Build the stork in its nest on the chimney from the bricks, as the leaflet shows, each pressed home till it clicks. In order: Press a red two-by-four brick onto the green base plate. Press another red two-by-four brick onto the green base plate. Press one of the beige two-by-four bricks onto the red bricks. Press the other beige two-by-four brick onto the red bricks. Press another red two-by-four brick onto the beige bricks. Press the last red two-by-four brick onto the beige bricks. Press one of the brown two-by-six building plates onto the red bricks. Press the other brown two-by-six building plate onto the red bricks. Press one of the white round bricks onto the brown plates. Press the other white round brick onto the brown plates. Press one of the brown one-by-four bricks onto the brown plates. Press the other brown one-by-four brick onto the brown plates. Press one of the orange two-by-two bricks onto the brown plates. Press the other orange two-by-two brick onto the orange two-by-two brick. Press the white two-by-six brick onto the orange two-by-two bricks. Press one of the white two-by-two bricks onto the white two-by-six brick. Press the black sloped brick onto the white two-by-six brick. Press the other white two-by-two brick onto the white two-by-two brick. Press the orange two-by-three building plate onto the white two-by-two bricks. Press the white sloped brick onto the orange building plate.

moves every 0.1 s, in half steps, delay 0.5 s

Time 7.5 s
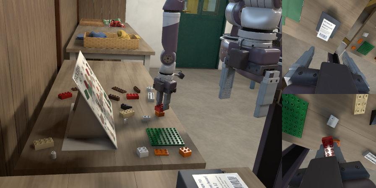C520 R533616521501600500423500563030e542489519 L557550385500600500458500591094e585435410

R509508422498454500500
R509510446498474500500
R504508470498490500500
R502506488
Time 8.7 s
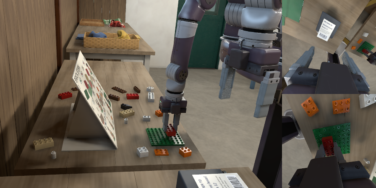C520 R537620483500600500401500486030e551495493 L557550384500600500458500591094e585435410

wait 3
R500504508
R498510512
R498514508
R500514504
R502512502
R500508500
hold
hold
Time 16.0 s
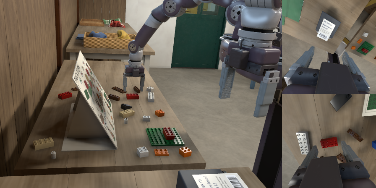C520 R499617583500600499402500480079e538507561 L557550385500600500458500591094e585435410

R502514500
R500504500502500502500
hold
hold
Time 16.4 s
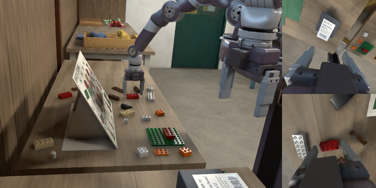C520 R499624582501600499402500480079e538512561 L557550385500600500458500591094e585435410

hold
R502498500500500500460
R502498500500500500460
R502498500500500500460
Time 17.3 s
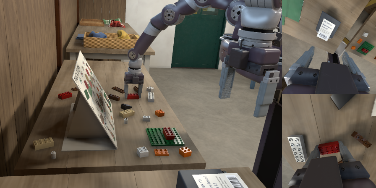C520 R499627582500600500402500480062e538516561 L557550385500600500458500591094e585435410

hold
hold
hold
R506486486
R511474468500502500500
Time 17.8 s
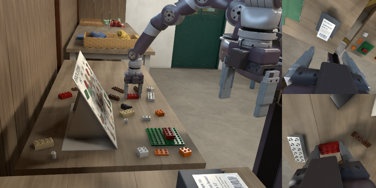C520 R499627582500600500402500480062e538516561 L557550385500600500458500591094e585435410

R517466446500512500500
R523466428498526500500
R527468412498540500500
R528470404498548500500
R530470401498552498500
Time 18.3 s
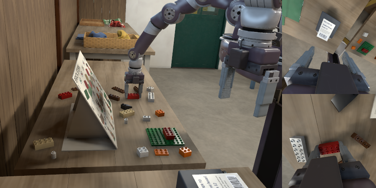C520 R500625580500600500402500480062e538514560 L557550385500600500458500591094e585435410

R530472399498552498500
R530476399498552500500
R530478397496552500500
R532484397496552498500e511476434
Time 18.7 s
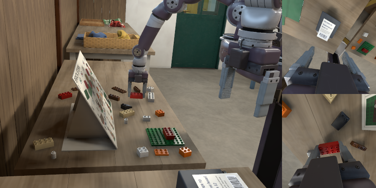C520 R505618561499600501400499508062e538500549 L557550385500600500458500591094e585435410

R532490397498552498500e515486432
R530496397498552500500
R532502395496554500500
R532508395496552498500
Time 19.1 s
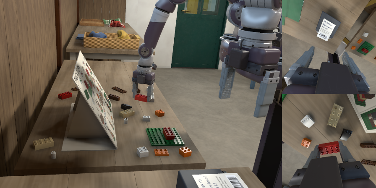C520 R511612539499600501411499546062e539491535 L557550385500600500458500591094e585435410

R530510397496552498500
R530510397498552500500
R530510399498550500500
R527512410496544500500
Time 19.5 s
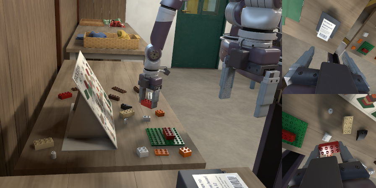C520 R517611520499600501432499573062e541489523 L557550385500600500458500591094e585435410

R523514428496534500500
R517512452498518500500
R510510470
R506506486
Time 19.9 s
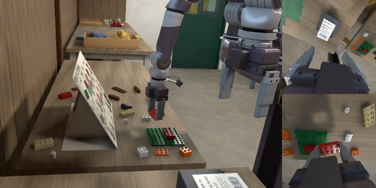C520 R524614495500600501470499595062e545491503 L557550384500600500458500591094e585435410

R502502498498500500500
hold
hold
hold
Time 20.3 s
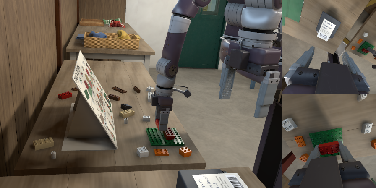C520 R527617483500600501486499599062e548494494 L557550384500600500458500591094e585435410

hold
hold
R502498504
hold
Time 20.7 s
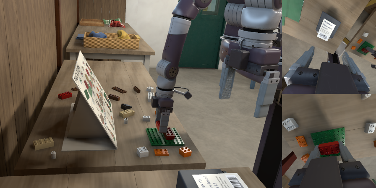C520 R527617483500600500486500599062e548494494 L557550384500600500458500591094e585435410

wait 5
R500506502
R498514500
R498524500
R502528502
R504522502
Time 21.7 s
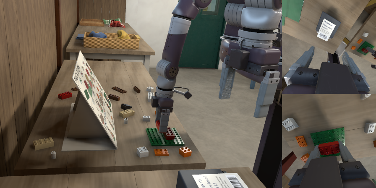C520 R528617483500600500486500599062e547494494 L557550384500600500458500591094e585435410

R504516502
hold
hold
R502500502
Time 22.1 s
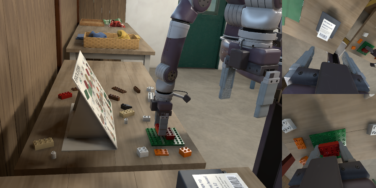C520 R527622483500600500486500599062e546499494 L557550384500600500458500591094e585435410

hold
hold
hold
hold
hold
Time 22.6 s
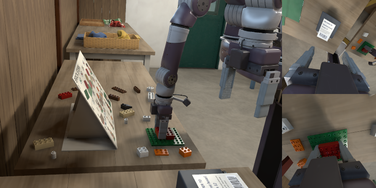C520 R527624483500600500486500599062e546501494 L557550384500600500458500591094e585435410

R502514502
R502526502
R502526502
hold
R502512502
R502504502
R502502502
R502500502
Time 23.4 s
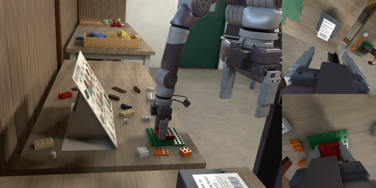C520 R527625483500600500486500599063e546502493 L558550384500600500458500591094e585435410

hold
hold
hold
R502500502500500500510
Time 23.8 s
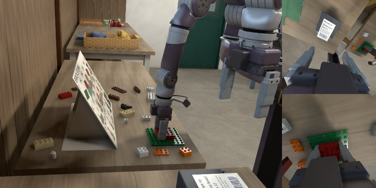C520 R527625483500600500486500599062e546502493 L557550384500600500458500591094e585435410

R502500502500500500507
hold
hold
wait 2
R502480502
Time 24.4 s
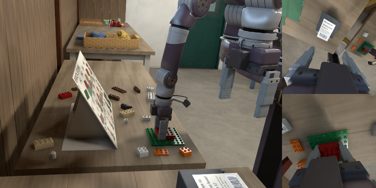C520 R527625483500600500486500599072e546502493 L557550384500600500458500591094e585435410

R498458506
R492440514
R484432526
R467442547500492500500
R453460569500484500500
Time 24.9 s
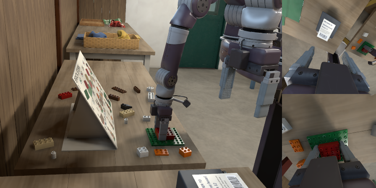C520 R527624483500600500486500599069e546500494 L557550384500600500458500591094e585435410

R443484579500476500500
R441502583502470500500
R439514585502468500500
R441516583502468500500
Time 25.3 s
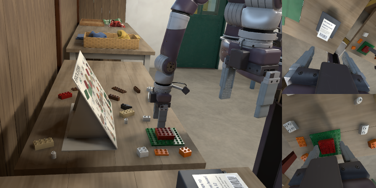C520 R523611489499600500483500599069e546488499 L557550384500600500458500591094e585435410

R441518583502468502500
R443518581502468502500
R449520573502472502500
R459518561502478502500
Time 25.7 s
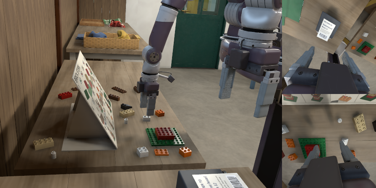C520 R510610506500600499463501593069e539490512 L557550384500600500458500591094e585435410

R473516542
R484512524
R492506510
hold
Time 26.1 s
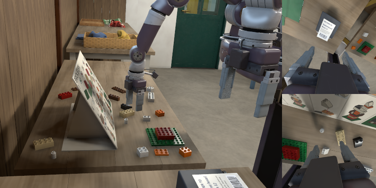C520 R499614521501600499444501583069e535495521 L557550385500600500458500591094e585435410

hold
hold
R502500502
hold
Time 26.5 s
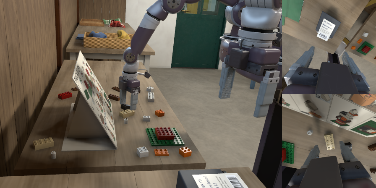C520 R494617528500600500439500579069e532502527 L557550385500600500458500591094e585435410

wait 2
R500512502500500500478
R500528504
R500534504
R502534502
R502526500
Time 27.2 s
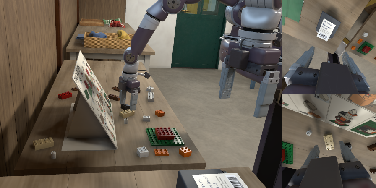C520 R494618529500600500439500579069e532502527 L557550385500600500458500591094e585435410

R502514500
hold
hold
hold
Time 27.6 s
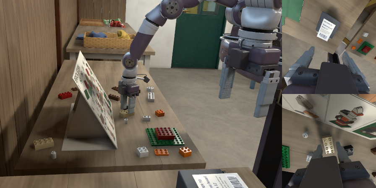C520 R494625529500600500439500579047e531509528 L557550385500600500458500591094e585435410

R502498500500500500460
R502498500500500500460
R500498502500500500460
R500498502500500500490
R502500500500500500490
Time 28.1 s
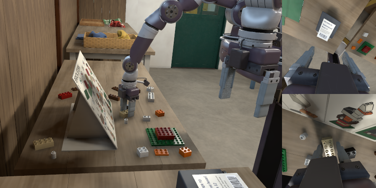C520 R494627529500600500439500579047e531510528 L557550385500600500458500591094e585435410

R502500500500500500490
hold
hold
hold
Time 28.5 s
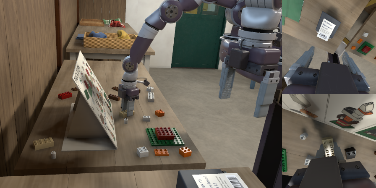C520 R493627529500600500439500579030e531510528 L557550385500600500458500591094e585435410

hold
R506478498e510484498 Le500500502
R512456492
R526446474
R541446455500502500500
R559460437500510500500
R573478423498520498500
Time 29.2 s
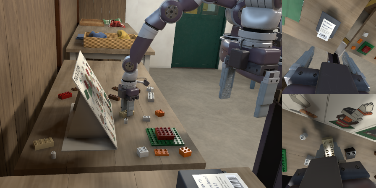C520 R494626529500600500439500579030e531511528 L557550385500600500458500591094e585435410

R577490419498532498500
R577496419498538498500
R579500417498542498500
R577500419498542498500
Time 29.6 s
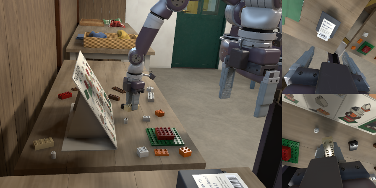C520 R502615520499600501441499581030e536496521 L557550385500600500458500591094e585435410

R569502429498536498500
R557504441498526500500
R539508459496514500500
R524508476
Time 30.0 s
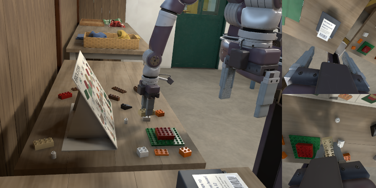C520 R518614502499600501465499594030e543491508 L557550384500600500458500591094e585435410

R512506490
R504500498500502500500
hold
R502498500500500500500
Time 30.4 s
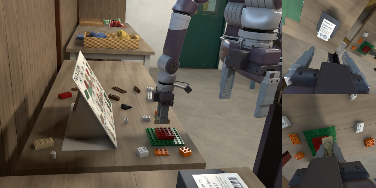C520 R530614490499600501484499599030e548490499 L557550384500600500458500591094e585435410

hold
hold
hold
hold
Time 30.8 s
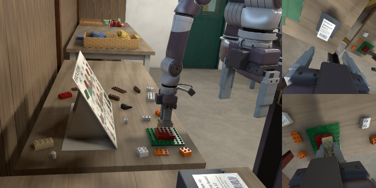C520 R531616487500600500486500599030e549491497 L557550384500600500458500591094e585435410

hold
R502510504
R502522504
R502520502
R502510502
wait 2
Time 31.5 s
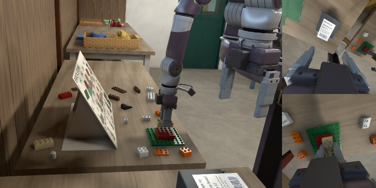C520 R532617487500600500485500599030e549492497 L557550384500600500458500591094e585435410

hold
hold
hold
R502514502
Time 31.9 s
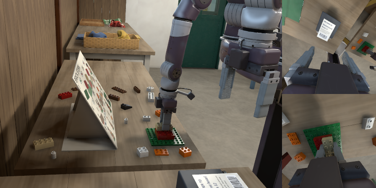C520 R532620488500600500485500599030e548495496 L557550384500600500458500591094e585435410

R502526502
R502526502
hold
R502512502
R502504502
R502502502
hold
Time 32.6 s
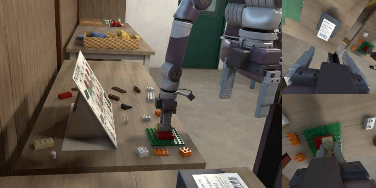C520 R532620488500600500486500599031e548496496 L558550384500600500458500591094e585435410

hold
R502502502500500500510
R502502502500500500507
hold
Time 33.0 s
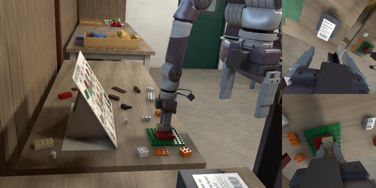C520 R532620488500600500486500599030e548496496 L557550384500600500458500591094e585435410

hold
R502498502
hold
hold
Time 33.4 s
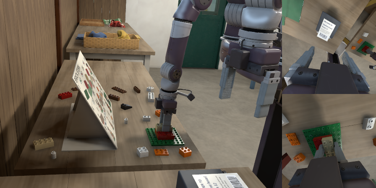C520 R532621488500600500485500599040e548496496 L557550384500600500458500591094e585435410

R502478502 L490500492500476500486
R502456504 L476500480500448500500
R502436512 L464500471500428500500
R502420522 L453502463500414500500
R505412538500504498500 L445504457500406502500
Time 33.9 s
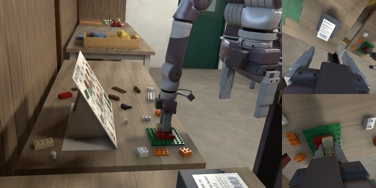C520 R532621488500600500486500599037e548496496 L557550384500600500458500591094e585435410

R509412554500508498500 L439504455498404502500
R511418570500512500500 L437502453498404500500
R511428582502514500500 L437502451498406502500
R511436590502514498500 L437502451498406502500
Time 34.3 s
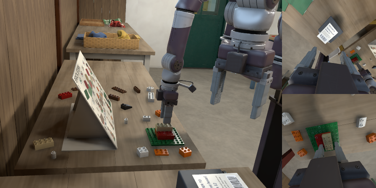C520 R532608490499600500486500599037e551484499 L549551378501600501419500558080e580439406

R514440594502514498500e537450563 L437502451498408502500
R514442594502516498500 L445502457498422502500
R514440594502516498500 L455502465498440502500
R514440594502516500500e523448550 L470502476498466502500e488518490
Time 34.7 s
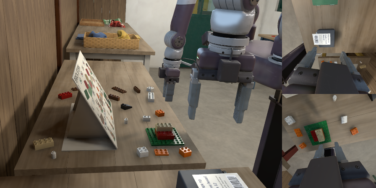C520 R534590504499600499494501600037e557467511 L535552367501600501401501489080e571445399

R516442596504516500500e519448546 L480500486e494510496
R514442596504514498500e521454542 L490498494e496506498
R514442596502514498500e529460538 Le498504500
R516442594502516498500
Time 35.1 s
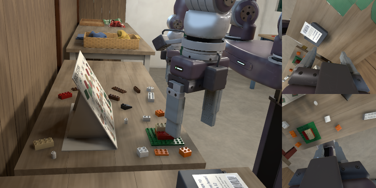C520 R536579521500600499503501600037e563459522 L524552358501600501421501439080e565452394

R516442592504516498500
R513448584504512498500e522474522 Le500502500
R509458570502510498500
R507470550502506498500
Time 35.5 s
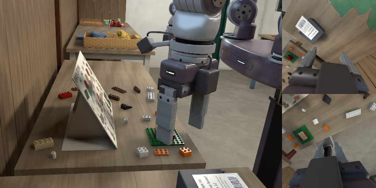C520 R539564543499600499516502599037e571445535 L520553355500600500427500432080e562456392

R507482532
R504490516
hold
hold
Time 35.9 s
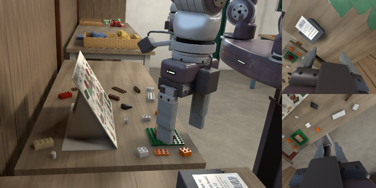C520 R541554559499600499524501597037e577441539 L520553355500600500427500432080e563456392

hold
hold
B500499500
B499492497
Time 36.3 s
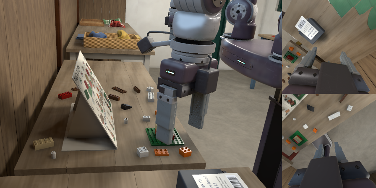C520 R542551564500600500526500597037e579439540 L520553356500600500427500432080e563456392

B497479493
B495465489
B493454485
B492446483
B491442482
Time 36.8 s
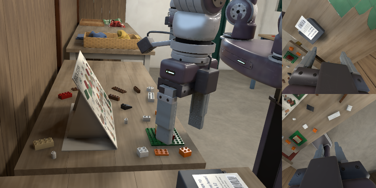C520 R542551564500600500526500597037e579439540 L520553356500600500427500432080e563456392

B491444482
B492450483
B494460486
B496471490
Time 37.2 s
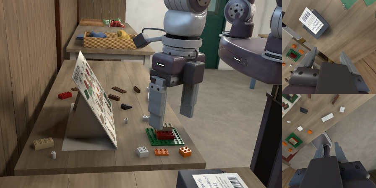C520 R546550580500600500529500596037e581440556 L517553372500600500425500434080e561455409

B498485495
B503495498
B512496498
B522491496
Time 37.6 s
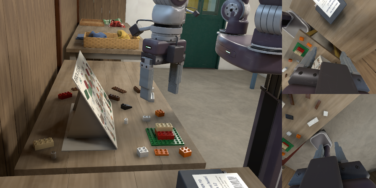C520 R554551612500600500535500594037e589439586 L513552406500600500421500439080e559456440

B532486494
B542482492
B549480490
B553477489
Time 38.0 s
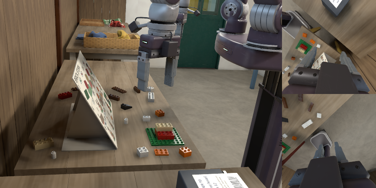C520 R556551619500600500536500593037e590439590 L512552414500600500420500440080e558456445

B558475488
B559475487
B559475487
B557475488
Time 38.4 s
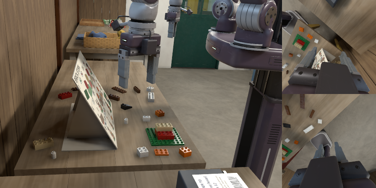C520 R542551627500600500538500592037e573439600 L494552423500600500419500442080e537456455

B553477489
B547480491
B539483492
B531487493
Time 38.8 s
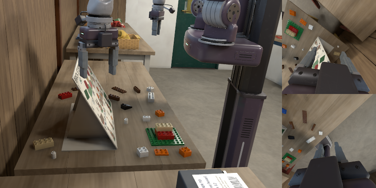C520 R521551641500600500542500591037e550439614 L465553439500600500417500445080e509456471

B520491496
B510496498
hold
hold
